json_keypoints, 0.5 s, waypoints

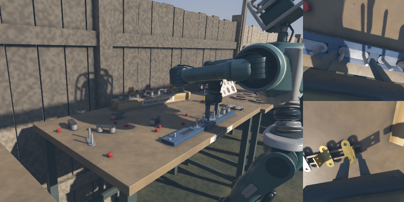R 567 -412 78, 0 -1 -100, 100 -1 0, 25. L 316 -12 49, -1 0 -100, -1 -100 0, 92. Base. Camera -195 1091 417, 64 -73 -25, -75 -66 3
{"right": {"points": [567.5, -411.1, 198.0, 544.7, -411.6, 78.1, 589.2, -412.1, 77.9]}, "left": {"points": [317.0, -12.6, 168.7, 315.5, -68.3, 48.5, 317.1, 43.9, 48.8]}, "base": [0.0, 0.0, 0.000]}

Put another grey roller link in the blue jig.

{"right": {"points": [568.5, -411.1, 198.1, 544.7, -412.0, 78.4, 589.2, -412.4, 77.9]}, "left": {"points": [363.9, 37.6, 207.8, 352.3, 3.2, 87.7, 374.7, 72.7, 87.9]}, "base": [-0.6, -0.2, 0.000]}
